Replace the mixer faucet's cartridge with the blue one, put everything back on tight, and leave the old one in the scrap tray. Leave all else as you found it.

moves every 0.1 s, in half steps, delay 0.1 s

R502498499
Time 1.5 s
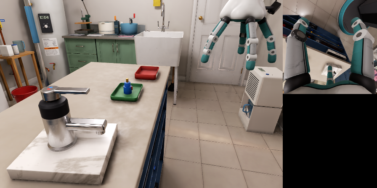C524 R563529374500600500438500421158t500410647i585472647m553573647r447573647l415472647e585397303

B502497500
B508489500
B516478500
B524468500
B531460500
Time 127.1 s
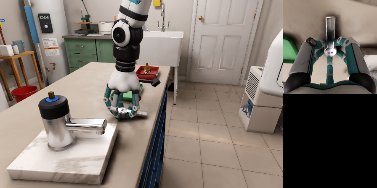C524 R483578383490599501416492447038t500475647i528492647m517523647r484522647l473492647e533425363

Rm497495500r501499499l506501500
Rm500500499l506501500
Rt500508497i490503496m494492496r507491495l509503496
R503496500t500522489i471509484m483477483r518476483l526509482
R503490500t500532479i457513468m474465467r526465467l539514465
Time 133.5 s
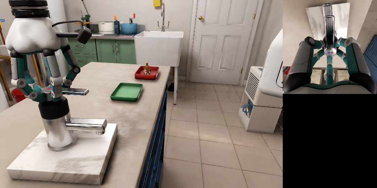C524 R450540340501600500410500457036t500473645i527493645m516521646r485520646l477493646e533418337

R504472502t500483501i515494501m508512501r491513501
R506456501t500487501i512495501m507511501r492511501l487495501
R510440500t500492501i509497501m505508501r494508501l491497501
R522430499t500497500i504499500
R536428499t500499500i501500500m502503500r498503500l497499500
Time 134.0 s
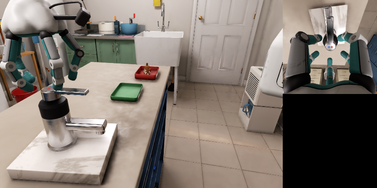C524 R451530340501600500410500457075t500453646i544485646m526536647r474536646l457486646e537414337

R543430499500498500500
R540436498
R529450499500500500500
R516466499
R507484500
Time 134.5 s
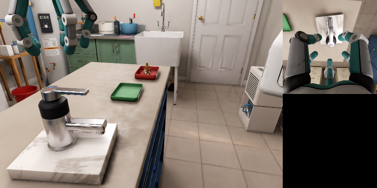C524 R460513340500600500410500456080t500452646i546485646m528539647r472539646l455485646e551405337

R503494500
hold
hold
hold
hold
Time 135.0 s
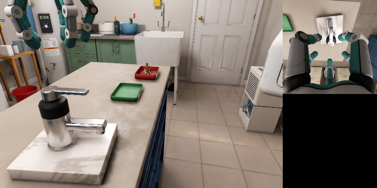C524 R460512340500600500410500457080t500452646i546485646m528539647r472539646l455485646e552404337

hold
hold
hold
hold
hold
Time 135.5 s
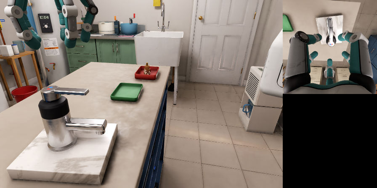C524 R460512340500600500410500457080t500452646i546485646m528539647r472539646l455485646e552404337

done
